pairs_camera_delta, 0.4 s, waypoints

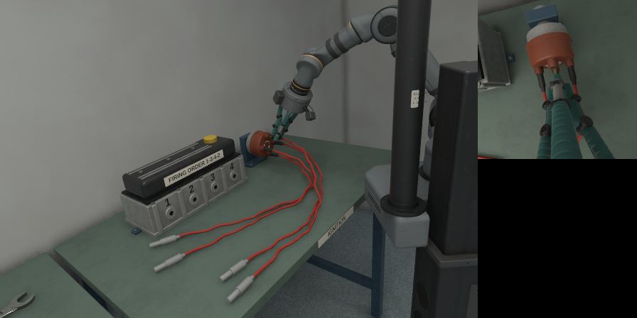R 139 -88 1242, -28 69 67, 24 -63 74, 15. Base. Camera 544, -13 -92 -38

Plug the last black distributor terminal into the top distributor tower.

position x=-13 y=-3 z=+10 rotation rx=+0.6 ry=-0.5 rz=+1.0 grip=-15 | base forward=+0 left=+0 turn_left=+0.0
